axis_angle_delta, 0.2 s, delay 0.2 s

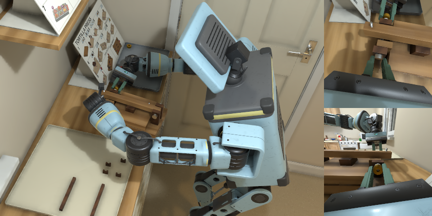R 591 -189 75, 15 99 -1, 96 -15 25, 25. L 613 -42 73, 0 -62 -79, -98 14 -11, 21. Base. Camera 266 1184 1380, 5 -71 -71, -98 -17 10

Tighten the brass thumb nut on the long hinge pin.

right position: 0.0 0.0 0.0; rotation: 0.16 0.99 -0.01 40.4; gripper: 2.3
left position: 0.1 0.0 -0.2; rotation: -0.14 -0.99 0.00 28.1; gripper: 1.8
